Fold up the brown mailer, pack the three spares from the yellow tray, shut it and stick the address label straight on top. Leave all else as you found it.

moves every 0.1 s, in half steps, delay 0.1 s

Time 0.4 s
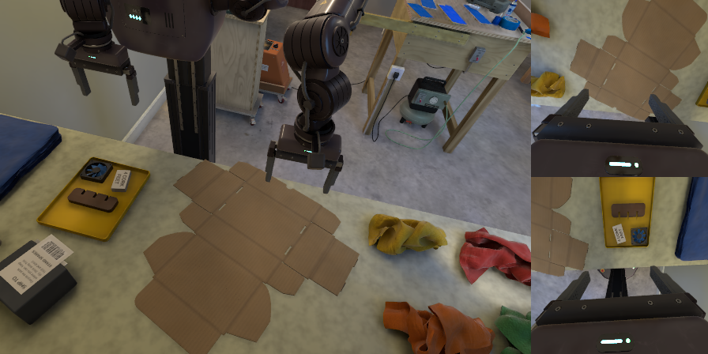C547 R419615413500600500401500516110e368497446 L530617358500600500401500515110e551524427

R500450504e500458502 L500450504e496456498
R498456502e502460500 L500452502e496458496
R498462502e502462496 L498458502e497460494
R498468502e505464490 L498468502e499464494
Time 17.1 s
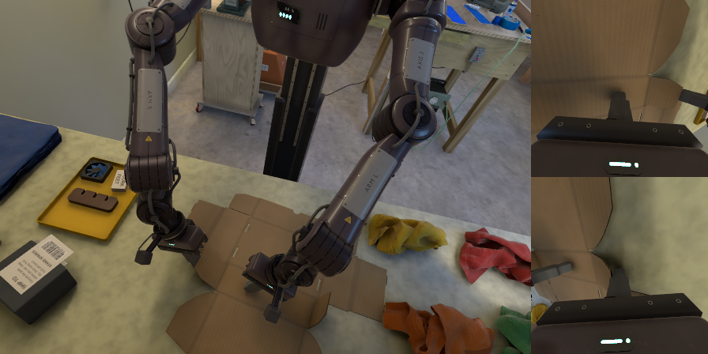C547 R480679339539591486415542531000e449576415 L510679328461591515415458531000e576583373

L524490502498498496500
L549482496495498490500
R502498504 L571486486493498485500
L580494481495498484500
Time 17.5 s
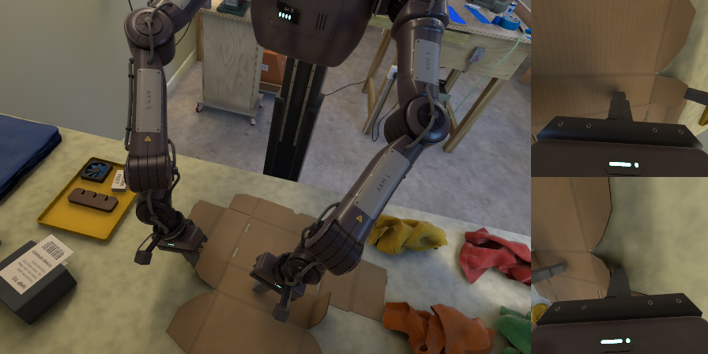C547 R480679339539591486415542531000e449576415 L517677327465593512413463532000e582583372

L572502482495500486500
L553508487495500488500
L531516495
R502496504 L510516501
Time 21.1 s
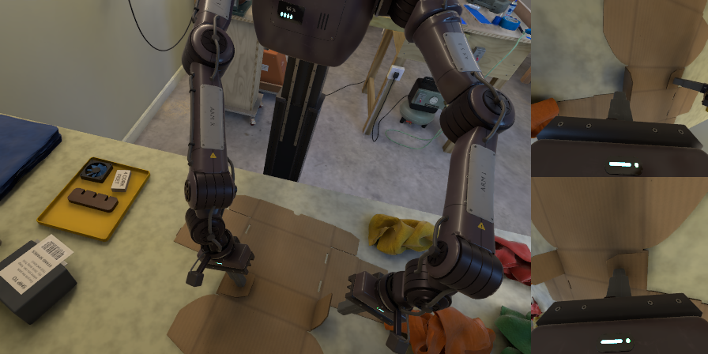C547 R507678330540591486414542530000e478578408 L559664312464592513413461530000e604572370

L456532518501500506500
L448516522
L448506522500500502500
L448510522
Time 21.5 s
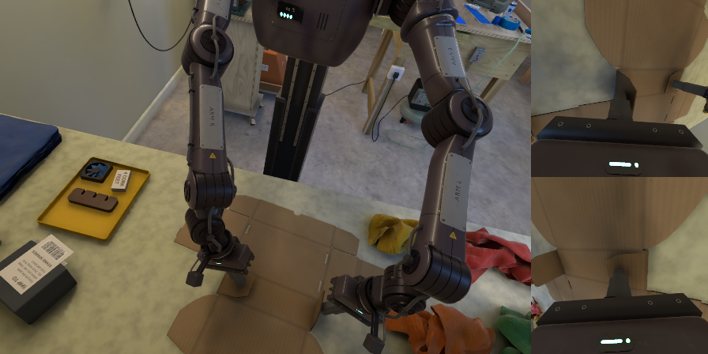C547 R507678329540591486414542530000e478578408 L550671315460591514414458530000e598577370

L448514522
L454518520
L464522517
L477520512
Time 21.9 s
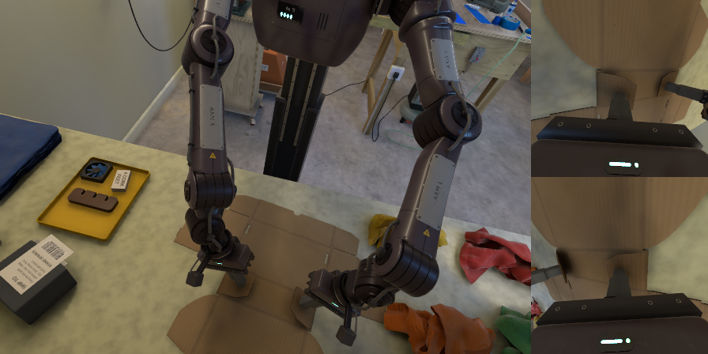C547 R507678329540591486414542530000e478578408 L540675318460590514415457530000e595580371

L485516509
L490512505
L493510505
L495510506
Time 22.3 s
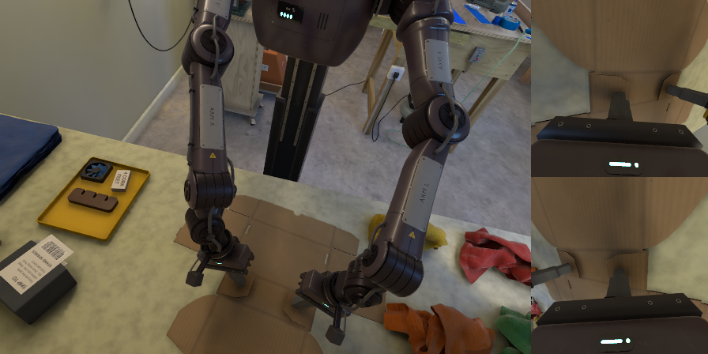C547 R507678329540591485414542530000e478578408 L538678319460590514415457530000e590581371

R497508514 L493512507
R488510517 L485510509
R476510520 L473510514
R460510525 L456510518
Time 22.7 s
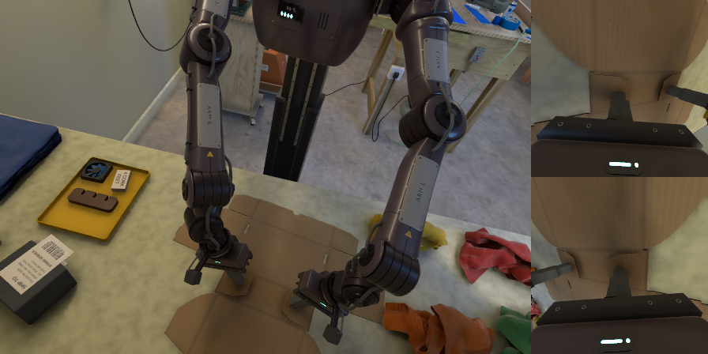C547 R505678330539591485414542530000e477578408 L536678320460590514415457530000e589581371

R447508530502500498500 L444510523
R441508531 L439510527500502500500
R441510531502502500500 L439510527
R441510529 L439510527
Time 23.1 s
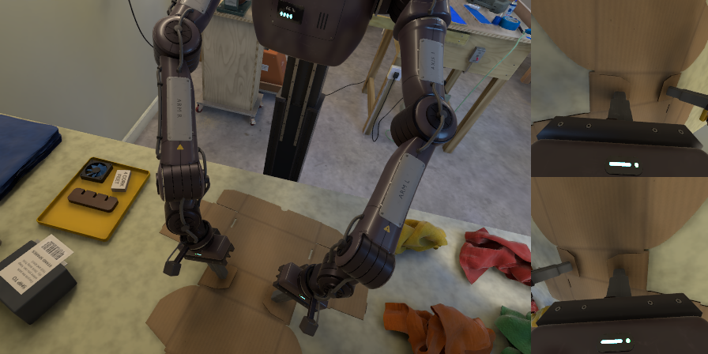C547 R494678334540590485415543531000e462577410 L524678323460591514415457531000e585583372

R443508527e459496514 L444510525
R456508522e471494511 L456510522
R468510517 L468510517502500498500
R485510513 L485510513
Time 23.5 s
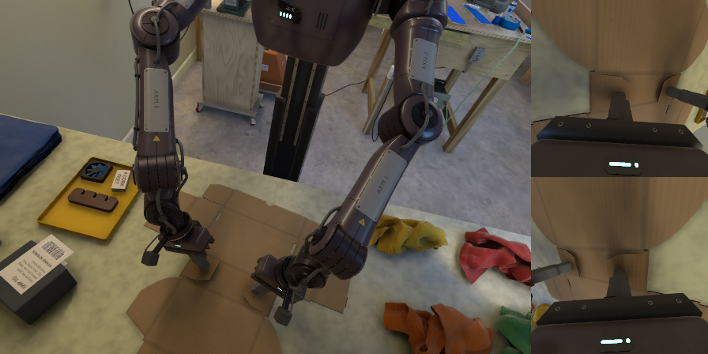C547 R483678338540590485415543531000e451575414 L514678327460590514415457531000e579583373

R495508510 L495510510
hold
hold
R493480507500502500500 L508482501500502500500
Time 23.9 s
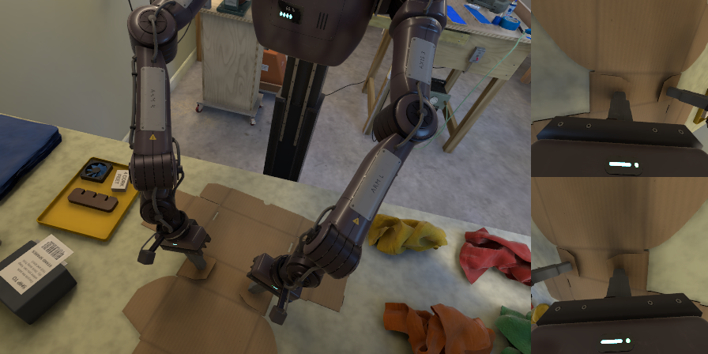C547 R482678339540591485415542531000e450575414 L513678327460591514415458531000e577583373

R481450510502504502500 L519454494500504498500
R456424518503504508500 L544426484497504492500e550464480
R439420535505502514500 L569418486495502488500
R429438558505500516500 L593436496493502485500
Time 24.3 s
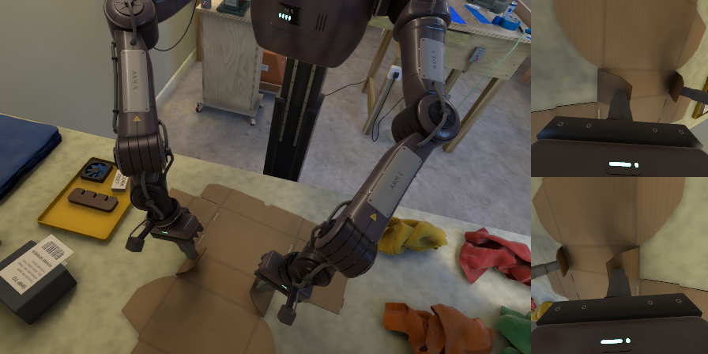C547 R475667341535592486414538534000e441569417 L519668323465592514414462534000e585580370

R433464576507500515500e443462537 L601464513493500483500
R459492597509500517500e450474542 L594490546495500484500
R490508610507500517500e456490544 L580508577495500484500
R508516617507500517500e464498541 L570516592494500481500
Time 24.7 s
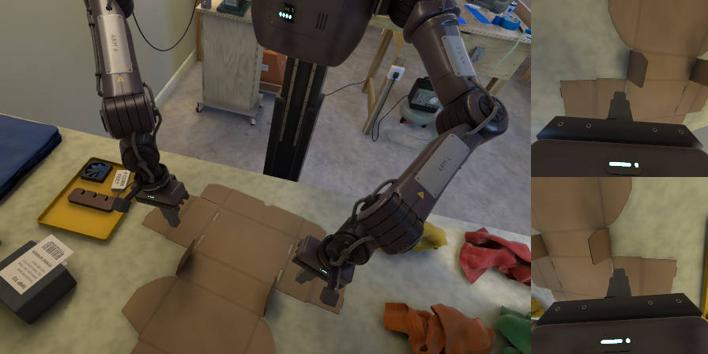C547 R465661359523597490410525536000e426560428 L540661329476597510410474536000e605576371

R512514615506500519500 L566514596494500481500
R512516615508500519500 L566514598494500481500
R512518615509500517500 L564516596493502483500
R512524613507498517500e490508517 L564524594493502483500e547494532
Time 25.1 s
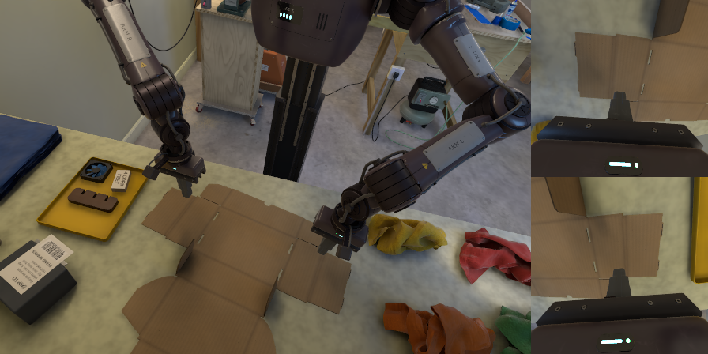C547 R467665384510599495408511537000e419560437 L555665349490599503407489536000e623577379

R511532603507500517500e497512508 L559532587495500484500e536496525
R508546567505500510500e506522497 L537544559497500490500
R505554531 L516554527
R501536508 L503536506500500498500
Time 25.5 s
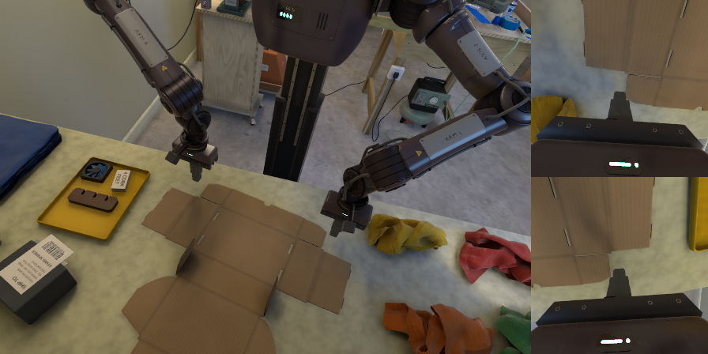C547 R470673403500600499407500537000e418563440 L566673365499600500407499537000e632577385

L500512502
R500500500 L498500502
hold
R502502502 L500500502
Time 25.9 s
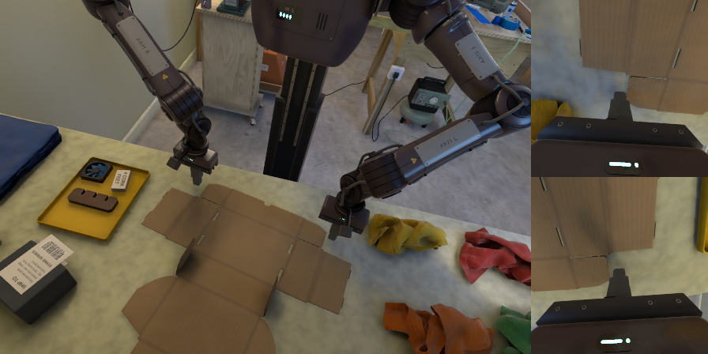C547 R470676403500600500407500537000e419566439 L566676365500600500407500537000e631578386

R504514500500502500500 L498514498
R506526497 L494526495500502500500
R508524497 L492522499
R508514497 L492512501
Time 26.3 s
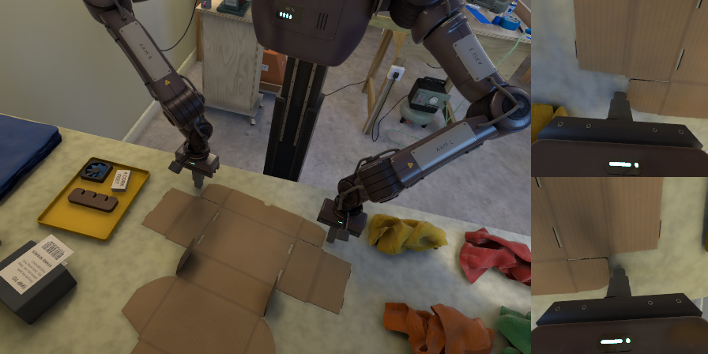C547 R471680402500600500407500538000e420568438 L565680364500600500407500538000e630580386

R512504499 L489504507
R514500497 L487500509
R512496497 L487496507
R510488497 L488488505
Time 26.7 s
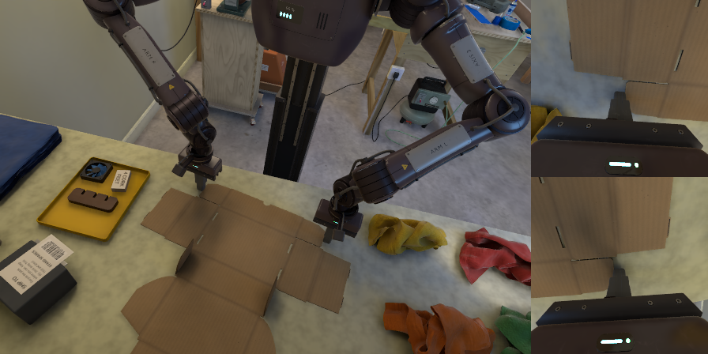C547 R473681402500600500407500538000e422569436 L563681365501600500407501538000e628581385

R512474497498500498500 L485474507
R516464495496500496500 L483462509501500506500
R521462494495500492500 L481462510503500510500
R518470496495500488500 L483472509505502512500
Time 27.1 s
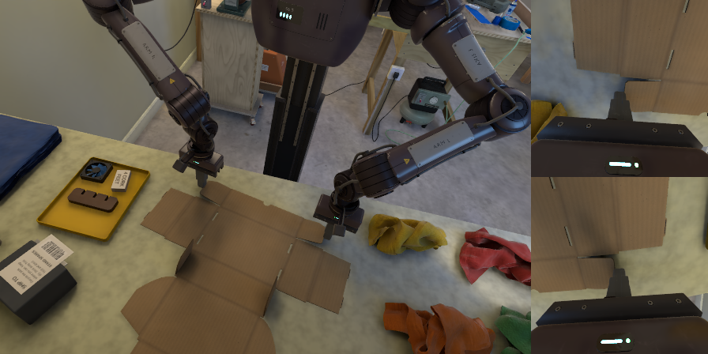C547 R474676401500600500407500538000e421568437 L562675365500600500407500538000e629580385

R500498502498500496500e496494504 L500500502502500504500
R483526509502500504500e505504494 L516526495498500496500
R483536507500500500500 L514536495500500500500
R496528502497500492500 L504528498503500508500
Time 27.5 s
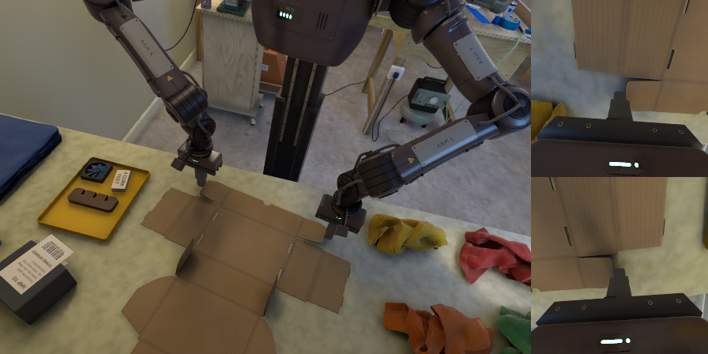C547 R473677402501600499407501538000e420566438 L564677365499600501407498538000e630579385

R508510501493500483500 L493508507507500515500
R514492499492500481500 L483490511506500521500
R512490499495500488500 L477476512508500527500
R510494497 L469466513511500529500
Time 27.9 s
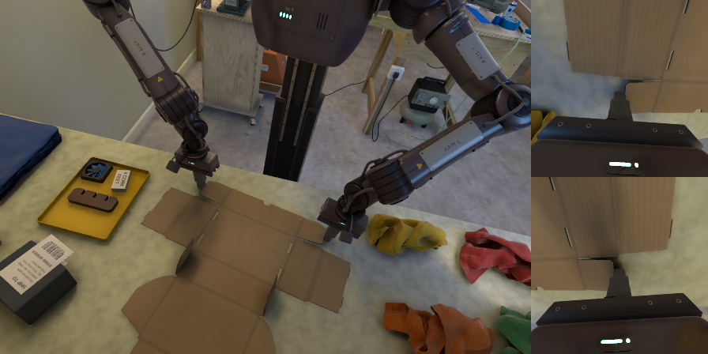C547 R473679402511599495408512538000e417568443 L562678365487599505408486537000e633579388

L460466517511500529500
L452472518511500529500
L446478523510502527500
L448484522506500519500
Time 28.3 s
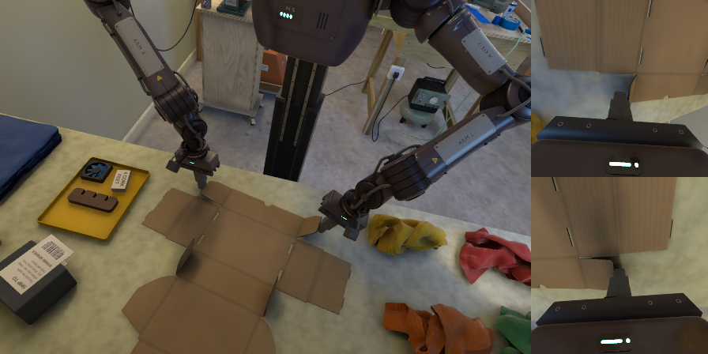C547 R474679401512599495408513538000e417567444 L555672368467593514414464535000e638576391

L448492524505500510500
L446502523502500504500e473518484
L448512524
L450516522
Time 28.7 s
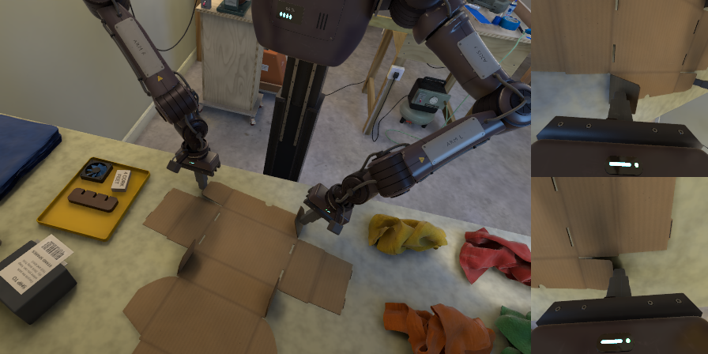C547 R475679401513599495408514538000e417568443 L543671373461591516416458534000e635579389

L456520518
L467522515
L479522512
R502496502498500498500 L487518509
